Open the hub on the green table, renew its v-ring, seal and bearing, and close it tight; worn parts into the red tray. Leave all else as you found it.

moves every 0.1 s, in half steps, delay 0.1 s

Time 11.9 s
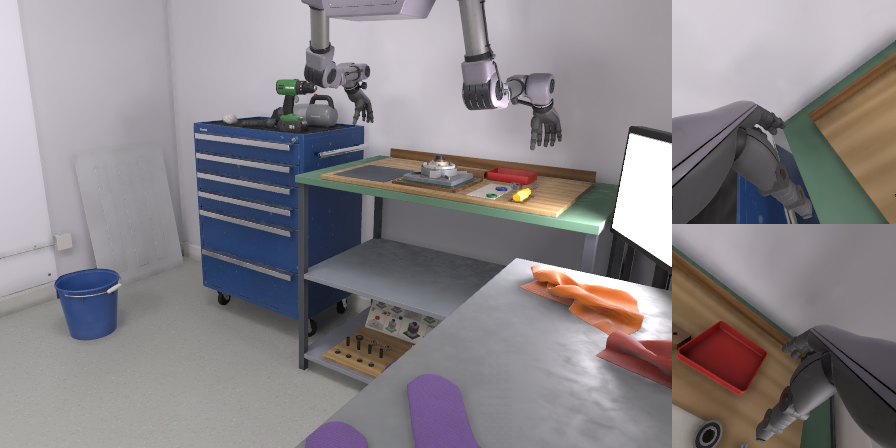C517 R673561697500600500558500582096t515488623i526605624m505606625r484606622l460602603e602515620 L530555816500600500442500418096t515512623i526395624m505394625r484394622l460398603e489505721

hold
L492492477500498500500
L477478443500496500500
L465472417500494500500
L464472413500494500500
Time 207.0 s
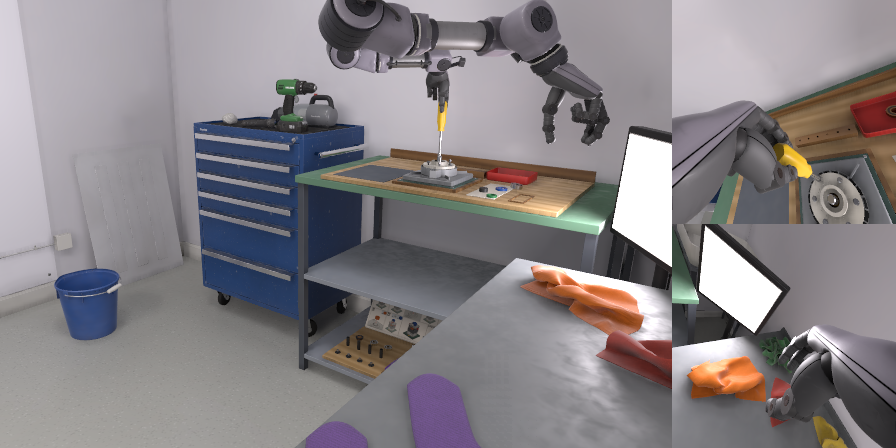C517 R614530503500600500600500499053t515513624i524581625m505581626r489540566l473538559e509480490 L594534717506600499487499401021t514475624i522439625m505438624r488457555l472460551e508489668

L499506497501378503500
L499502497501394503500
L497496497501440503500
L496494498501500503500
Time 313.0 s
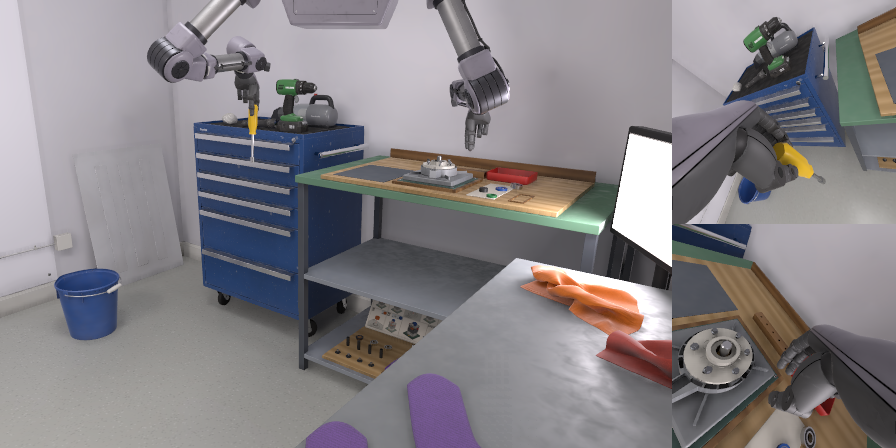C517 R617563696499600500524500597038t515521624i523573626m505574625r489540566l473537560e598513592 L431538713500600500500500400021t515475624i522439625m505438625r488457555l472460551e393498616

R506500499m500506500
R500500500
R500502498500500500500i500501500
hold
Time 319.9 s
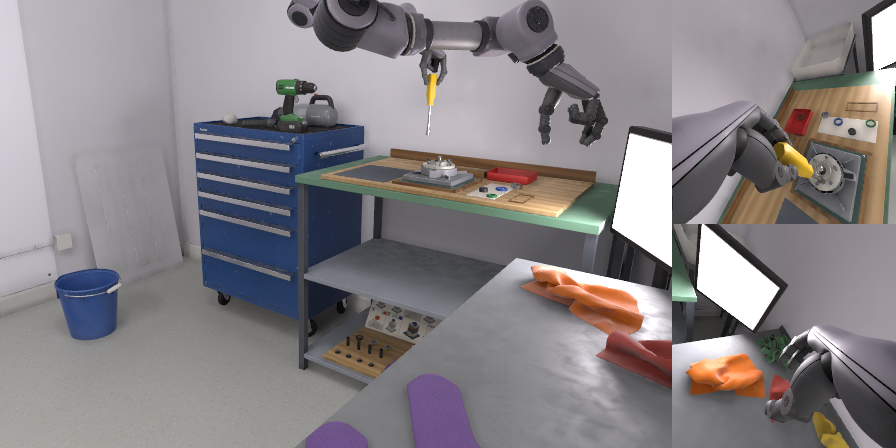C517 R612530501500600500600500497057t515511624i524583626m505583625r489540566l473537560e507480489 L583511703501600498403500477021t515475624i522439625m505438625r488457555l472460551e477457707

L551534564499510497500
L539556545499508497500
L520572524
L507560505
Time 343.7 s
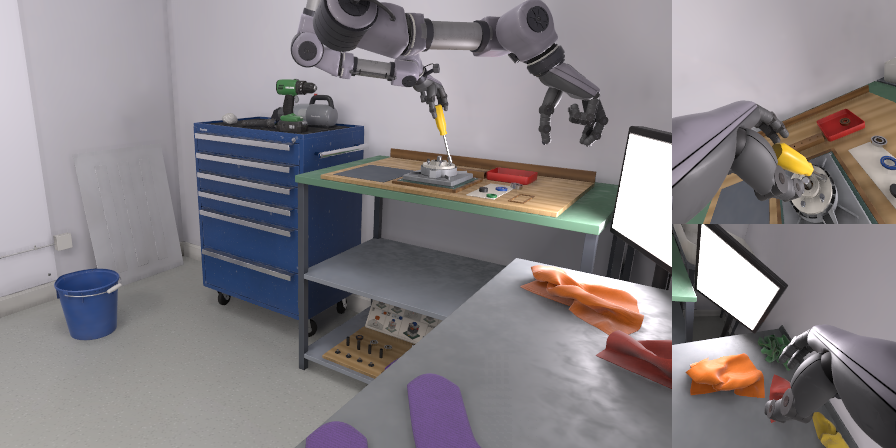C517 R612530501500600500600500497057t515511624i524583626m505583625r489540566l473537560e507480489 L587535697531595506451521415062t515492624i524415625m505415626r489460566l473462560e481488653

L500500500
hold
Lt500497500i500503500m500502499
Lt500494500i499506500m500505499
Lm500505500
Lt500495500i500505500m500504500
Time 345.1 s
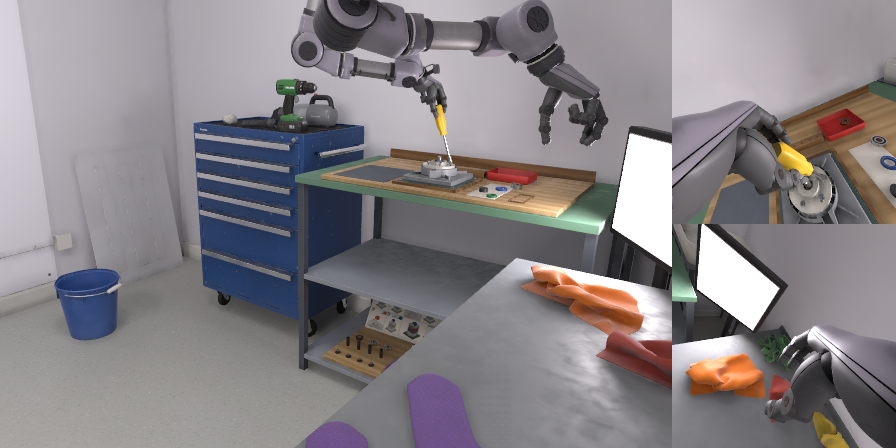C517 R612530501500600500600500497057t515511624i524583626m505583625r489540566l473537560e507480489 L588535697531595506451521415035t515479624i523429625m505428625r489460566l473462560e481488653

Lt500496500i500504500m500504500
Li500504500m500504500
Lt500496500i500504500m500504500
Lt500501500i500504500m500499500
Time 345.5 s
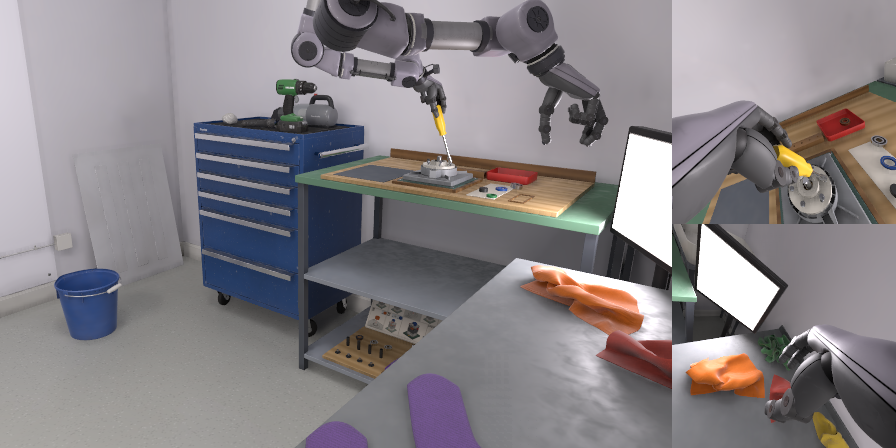C517 R612530501500600500600500497057t515511624i524583626m505583625r489540566l473537560e507480489 L587535697531595506451521415027t515475624i522435625m505433625r489460566l473462560e481488653

Li500504500m500499500
Lt500498500i500499500m500501500
Lt501486497i500504498m500507498r500500498l500500499
Lt502475493i499510497m500512496r500500497l500500497
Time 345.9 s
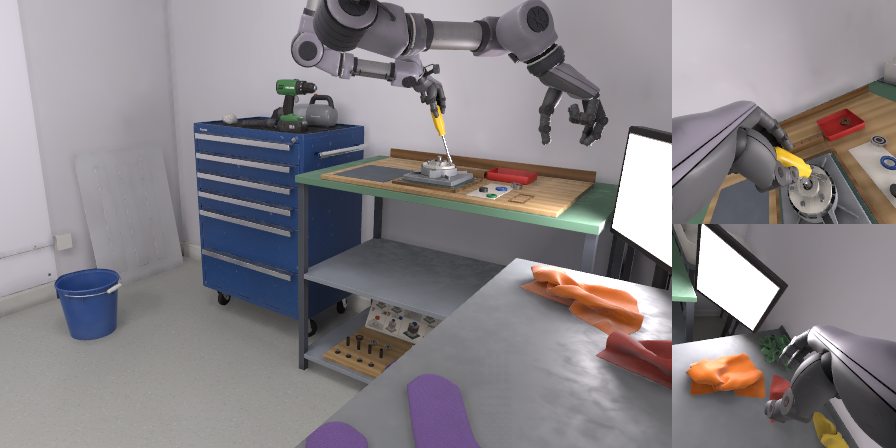C517 R612530501500600500600500497057t515511624i524583626m505583625r489540566l473537560e507480489 L587535697531595506451521415025t515476624i522438625m505433625r489460566l473462560e481488653

Lt500501501i500500501m500500501r500500501l500501500
Lt499507503i500499502m500499502r500500502l500500501
Lt499506503i500500501m500501502
Lt500498500i500504500
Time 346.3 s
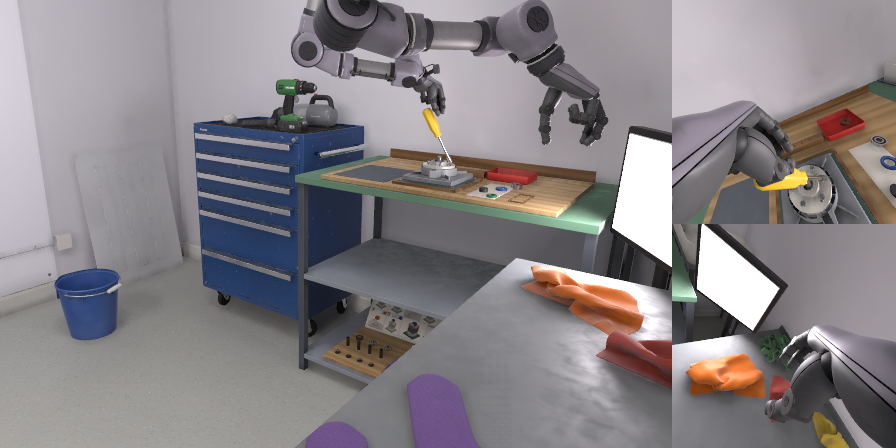C517 R612530501500600500600500497057t515511624i524583626m505583625r489540566l473537560e507480489 L587535697531595506451521415013t515467624i522441625m505438625r489460566l473463559e481488653

Lt500495500i500505500m500505500
Lt500496500i500504500m500505500
Lt500496500i500505500m500505500
Lt500496500m500505500
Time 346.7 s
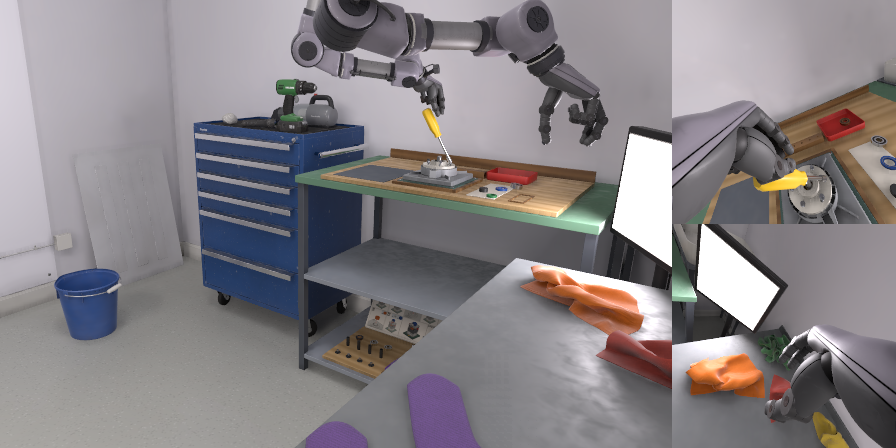C517 R612530501500600500600500497057t515511624i524583626m505583625r489540566l473537560e507480489 L587535697531595506451521415004t515464624i521446625m505444625r489460566l473462559e481488653

Lt500496500m500504500
Lt500496500
Lt500496499i500502499m500502499
Lt502482493i499510496m500509495r500500498l500500499
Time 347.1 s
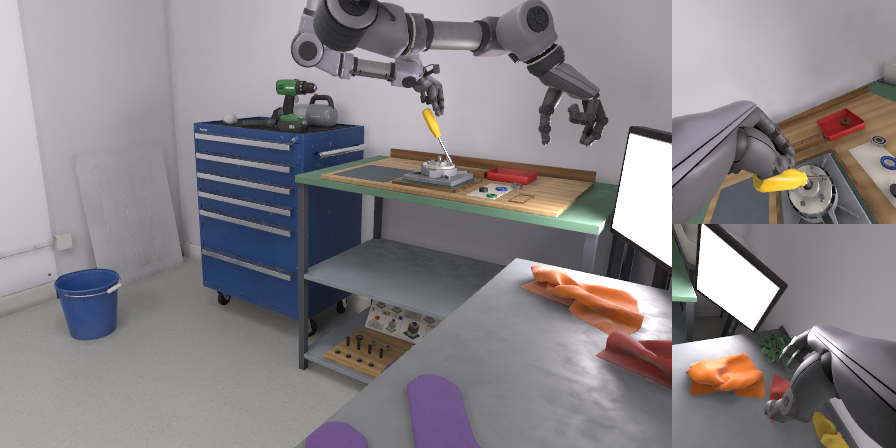C517 R612530501500600500600500497057t515511624i524583626m505583625r489540566l473537560e507480489 L587535697531595506451521415000t515460624i521448626m505449625r489460566l473462559e481488653

Lt504473487i499515493m500513492r500500497l500500497
L500494500t502483493i499511496m500508496r500500497
L499480497t501492497i500506498m500503499r500500497l500500498
L499468497t501500500i500502500m500499501r500500497l500500498
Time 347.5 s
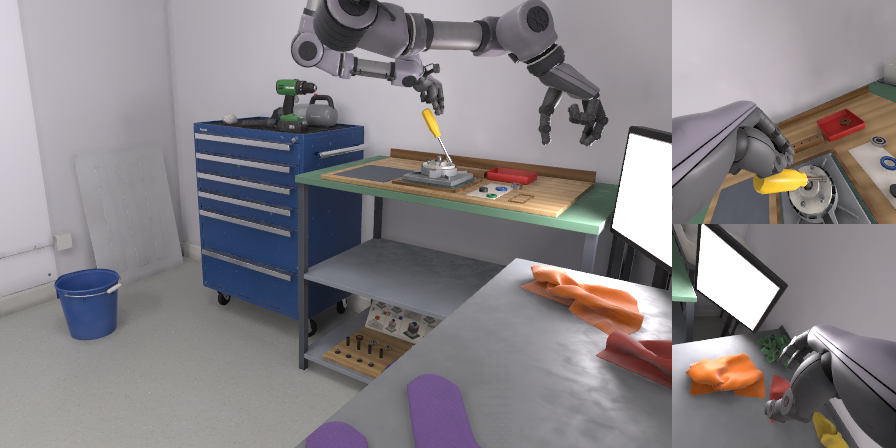C517 R612530501500600500600500497057t515511624i524583626m505583625r489540566l473537560e507480489 L587534697531595506451521415000t515457623i521449626m505452624r489460563l473462557e481488653

L499464497t500500499i500502499r500500497l500500498
L499462497t500499499r500499498l500499498
L497462497
L497470497
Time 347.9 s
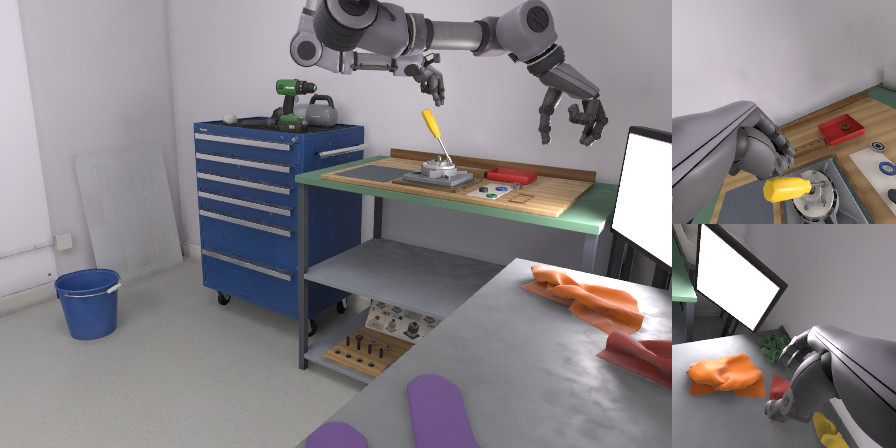C517 R612530501500600500600500497057t515511624i524583626m505583625r489540566l473537560e507480489 L587526696531595506451521415000t515459623i521449625m505451625r488459560l473462554e481488653

L499484497
Lr500500501l500500501
hold
hold
L494492504502528512500t500499500i500501500m500499500
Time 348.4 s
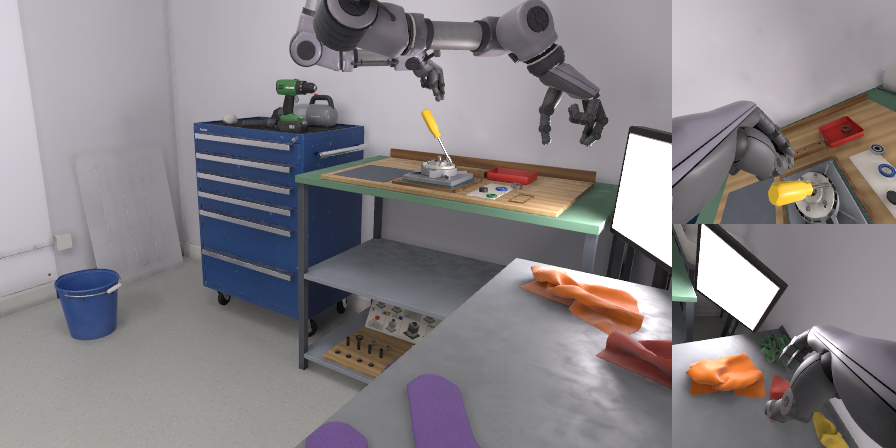C517 R612530501500600500600500497057t515511624i524583626m505583625r489540566l473537560e507480489 L587523696531595506451521415000t515459623i521449625m505451625r488459560l473461555e480488653

L487484505504554521500t500509501i501490502m500488502r500501502l500501502
L483480510506564527500t500522502i502479502m500479502r500501505l500501504
L484482506505564528500t500527500i503473500m500471500r500501505l500501504
L485480504503566528500t500519500i502482499
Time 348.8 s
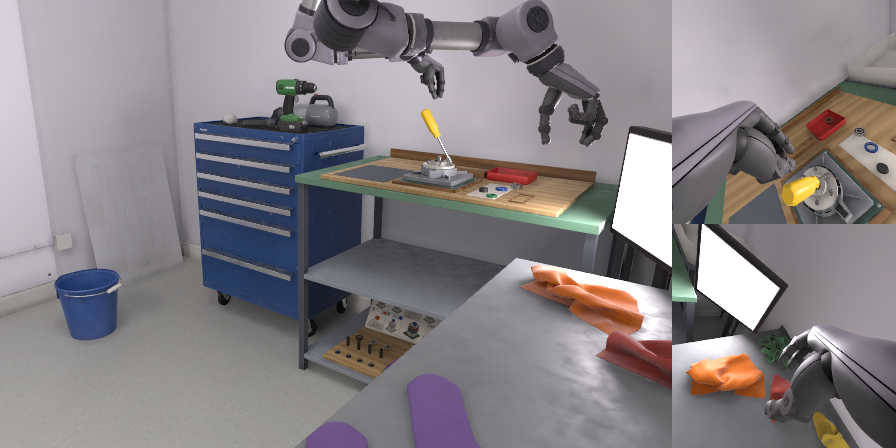C517 R612530501500600500600500497057t515511624i524583626m505583625r489540566l473537560e507480489 L584521697520598501426516435014t515469625i522439627m505440626r489460563l473462557e476483668

L483480504504566526500i501489498
L483486504507568518500
L487494501508568508500
L489496500506570501500
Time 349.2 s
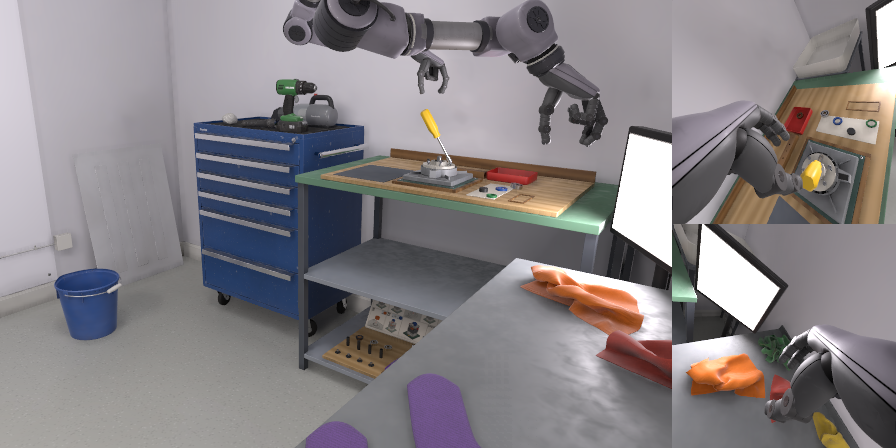C517 R612530501500600500600500497057t515511624i524583626m505583625r489540566l473537560e507480489 L580517697502600501403502478053t515487625i524419625m505419625r489460566l473463559e473468694

L489498500506568496500
L488500502505568493500
L488500502505570493500
L490500502507568494500
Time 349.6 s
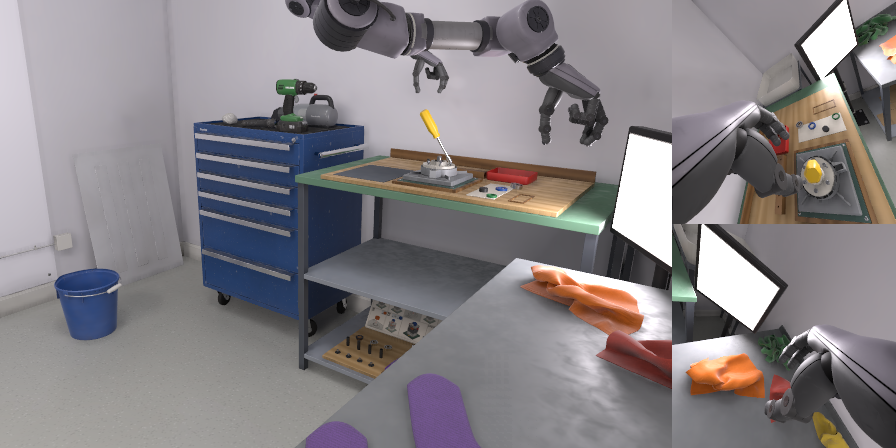C517 R612530501500600500600500497057t515511624i524583626m505583625r489540566l473537560e507480489 L578517697505600505404504529054t515488625i524418625m505419625r489460566l473462559e475445714

L488500502506570496500
L489500504506566496500
L491498505506564496500
L489498500506566496500
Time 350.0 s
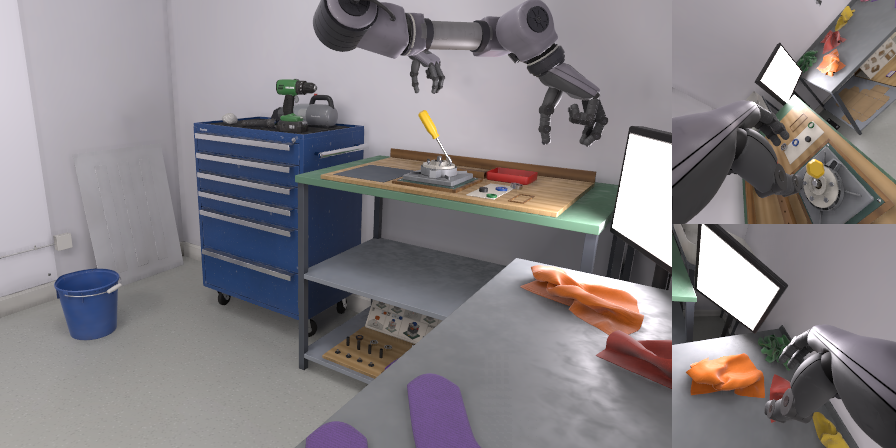C517 R612530501500600500600500497057t515511624i524583626m505583625r489540566l473537560e507480489 L576517698512599506430504571054t515488625i524418625m505419625r489460566l473462559e487426725

L490498498504570495500
L489500500506570496500
L491502500507568494500
L493506501511564494500
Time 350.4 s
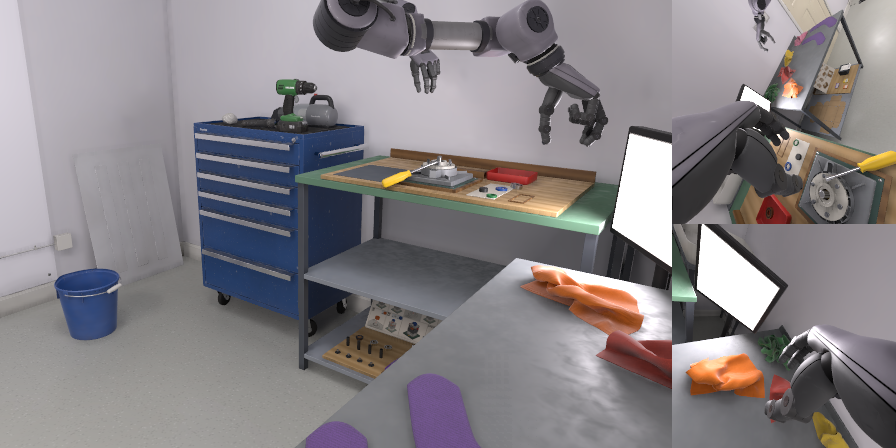C517 R612530501500600500600500497057t515511624i524583626m505583625r489540566l473537560e507480489 L574517698518598504472502596054t515488625i524418625m505419625r489460566l473462559e488434723

L496510500517558492500
L496514498521554492500
L496516498522552490500
L498516499521550492500
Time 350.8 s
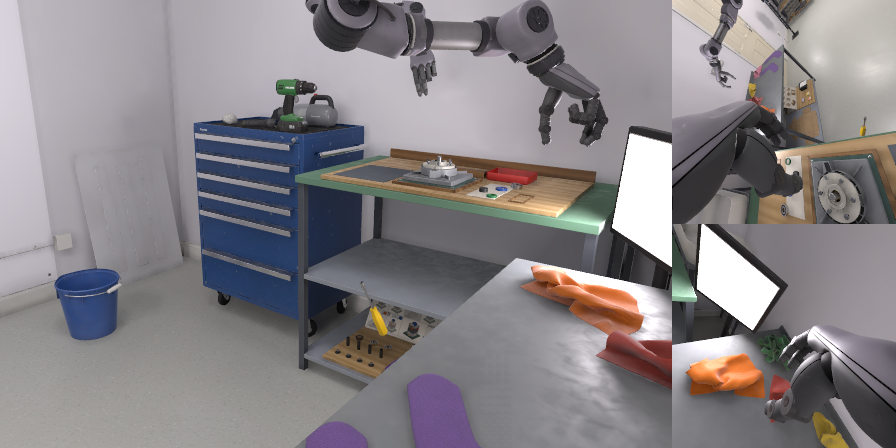C517 R612530501500600500600500497057t515511624i524583626m505583625r489540566l473537560e507480489 L573518698526596505517491598054t515488625i524418625m505419625r489460566l473462559e490449716

L497516501521550492500
L500516500522550490500
L497516501522550490500
L498514499522550490500
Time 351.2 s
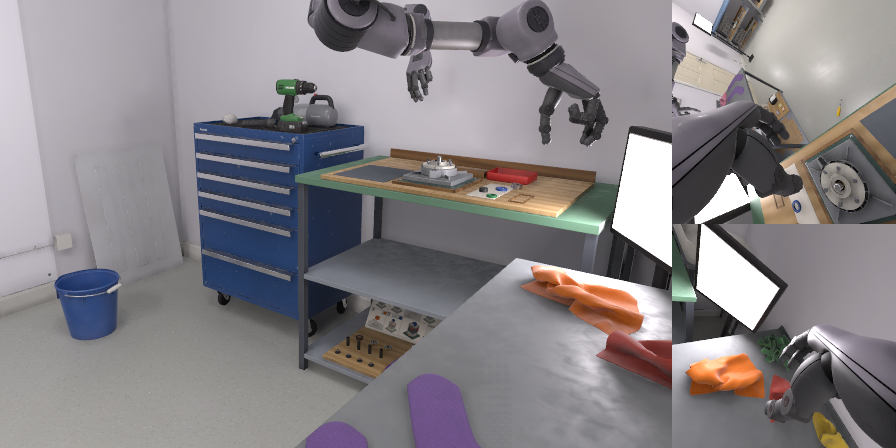C517 R612530501500600500600500497057t515511624i524583626m505583625r489540566l473537560e507480489 L572522698536593507549475583054t515488625i524418625m505419625r489460566l473462559e491461708

L498514499519550491500
L497516501519550491500
L497516501522548490500
L498510499516532494500
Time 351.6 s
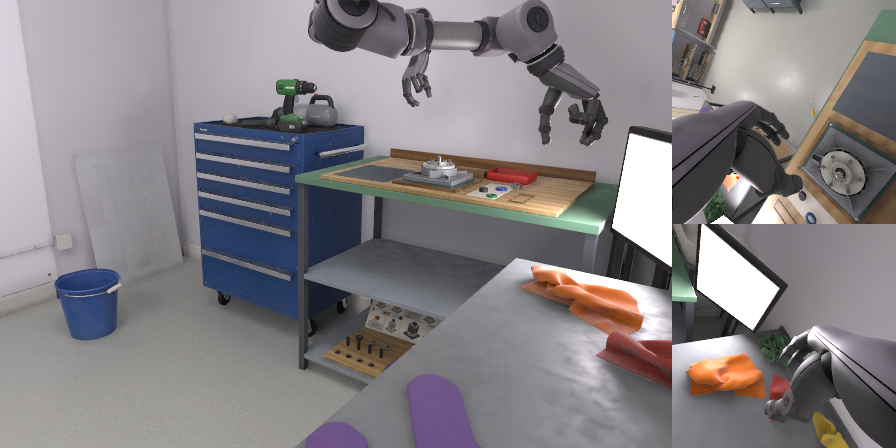C517 R612530501500600500600500497057t515511624i524583626m505583625r489540566l473537560e507480489 L572525698545589505574460554054t515488625i524418625m505419625r489460566l473462559e491470699

hold
L501500503503502499500
hold
hold
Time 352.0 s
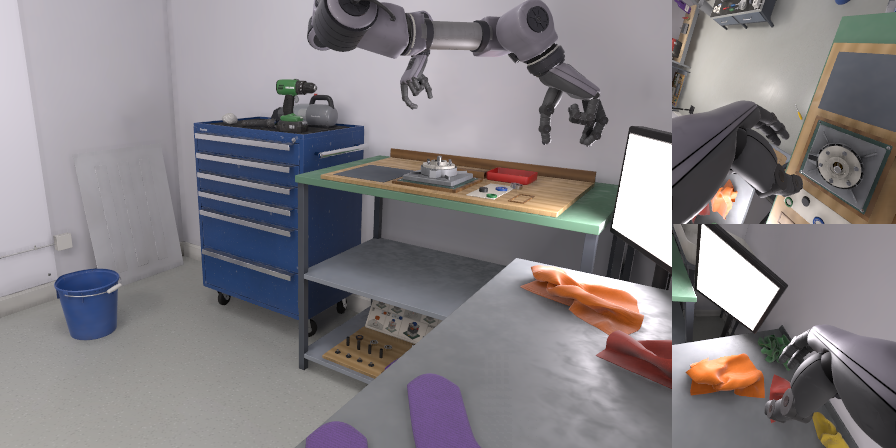C517 R612530501500600500600500497057t515511624i524583626m505583625r489540566l473537560e507480489 L572526698549587504579454540054t515488625i524418625m505419625r489460566l473462559e491474694

hold
hold
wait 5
L517496501489466515500
L533490504479432528500
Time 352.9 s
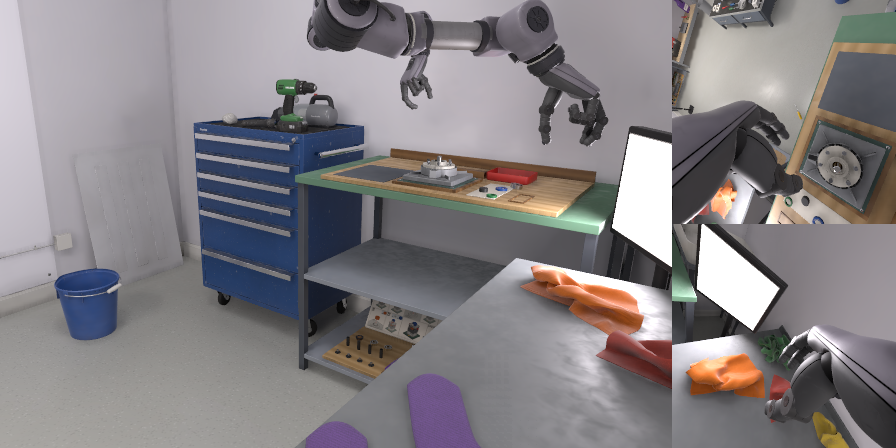C517 R612530501500600500600500497057t515511624i524583626m505583625r489540566l473537560e507480489 L572526698548588505579455542054t515488625i524418625m505419625r489460566l473462559e491474694

L545486506474418535500
L540488509473416536500
L540488509475416537500
L538488508477418534500
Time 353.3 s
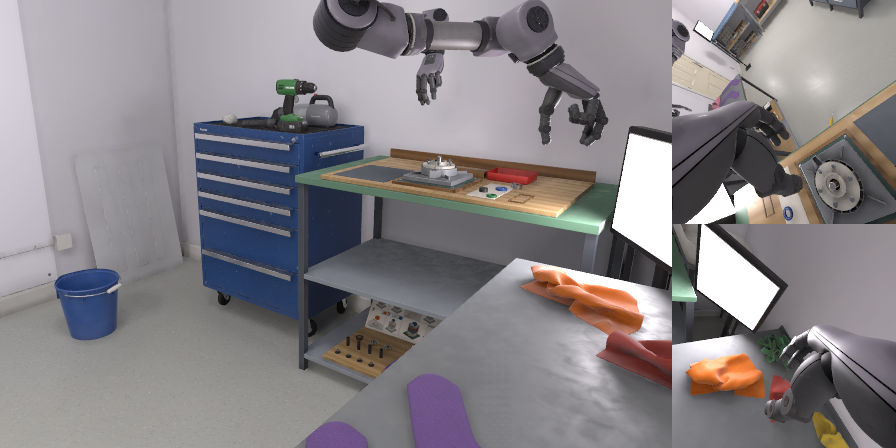C517 R612530501500600500600500497057t515511624i524583626m505583625r489540566l473537560e507480489 L580524699519598508546484587054t515488625i524418625m505419625r489460566l473462559e506474696

L531492505481414524500
L518496503487410514500
L508498501493408506500
L505500498498408499500
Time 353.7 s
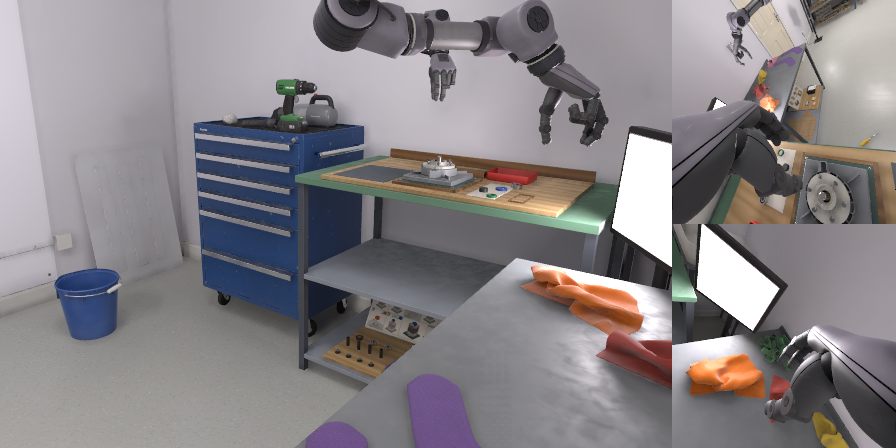C517 R612530501500600500600500497057t515511624i524583626m505583625r489540566l473537560e507480489 L585522700500600501485499599054t515488625i524418625m505419625r489460566l473462559e510470701

L503500497501406498500
L502500496501406498500
L502500496502408496500
L501498494502408496500
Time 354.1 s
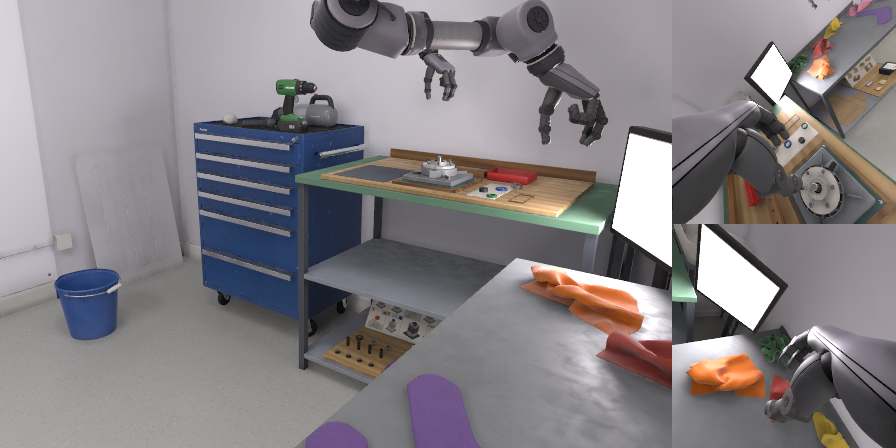C517 R612530501500600500600500497057t515511624i524583626m505583625r489540566l473537560e507479489 L586522700498600500426498567054t515488625i524418625m505419625r489460566l473462559e493462708

L497494488502408496500
L490486483502412496500
L466462468502426496500
L441438455503438497500
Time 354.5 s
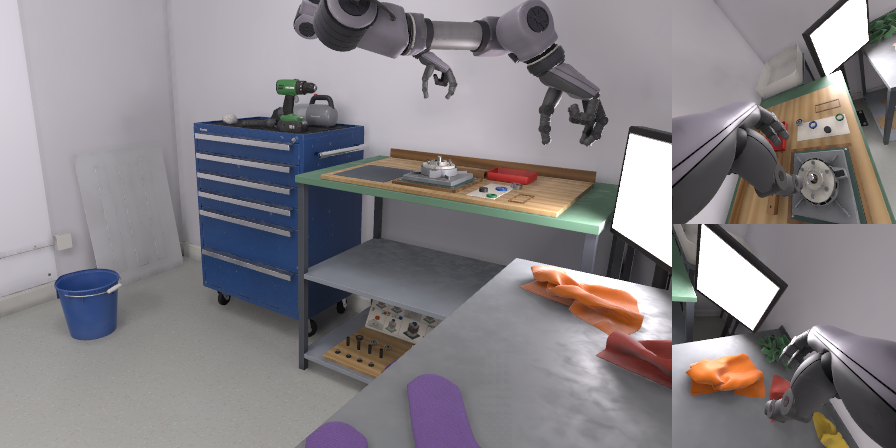C517 R612530501500600500600500497057t515511624i524583626m505583625r489540566l473537560e507480489 L585520697499600499400499508054t515488625i524418625m505419625r489460566l473462559e481465701

L426428448503446499500
L432432451503454499500
L455454468502470501500
hold
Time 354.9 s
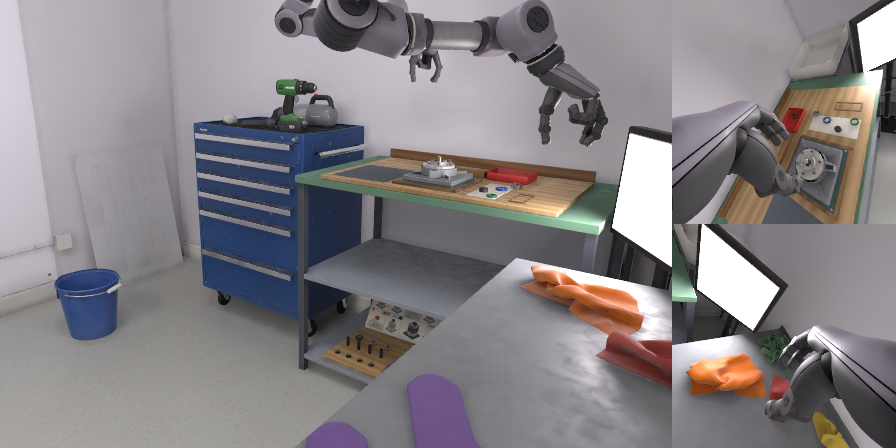C517 R612530501500600500600500497057t515511624i524583626m505583625r489540566l473537560e507480489 L571507687500600500404500471054t515488625i524418625m505419625r489460566l473462559e467464694

hold
L498498499
hold
B499500502
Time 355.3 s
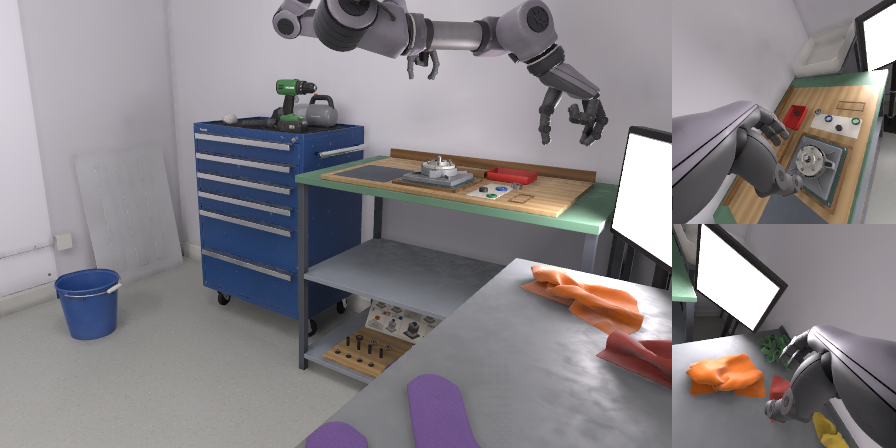C517 R612530501500600500600500497057t515511624i524583626m505583625r489540566l473537560e507480489 L570506687499600500405500469054t515488625i524418625m505419625r489460566l473462559e466466691

B499500506
B498500511
B497500515
B495500520
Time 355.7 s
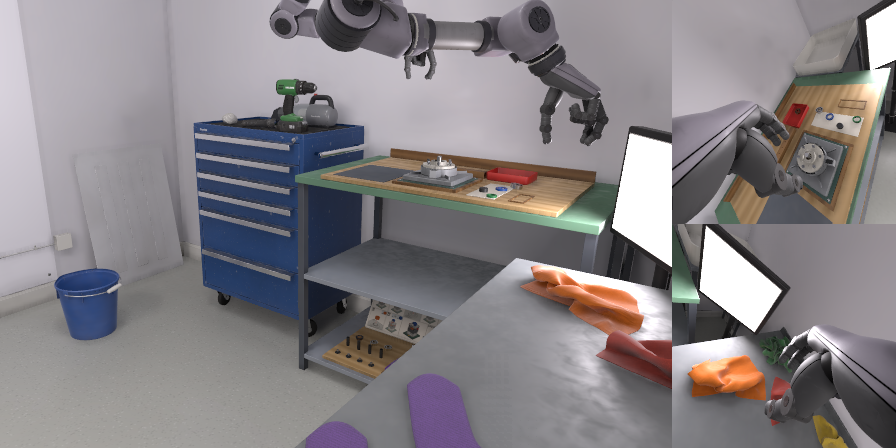C517 R613530503500600500600500499057t515511624i524583626m505583625r489540566l473537560e508480489 L567506688499600501406500467054t515488625i524418625m505419625r489460566l473462559e464466690

B494500525
B494501529
B493501533
B492500537
